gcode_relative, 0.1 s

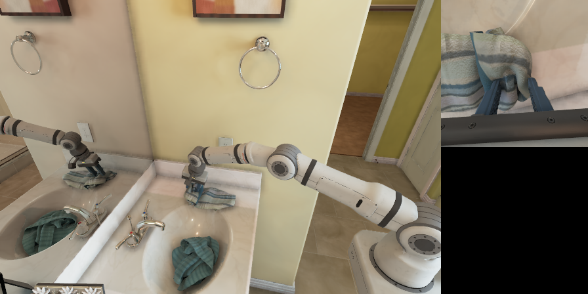R 821 -296 938, 23 -20 -95, 97 1 24, 42. Camera 499 548 1694, 18 -84 -51, -98 -21 0

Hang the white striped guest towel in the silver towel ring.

G91 G1 X-2.3 Y0.2 Z5.1 A0.0 B0.0 C0.0 S45.7
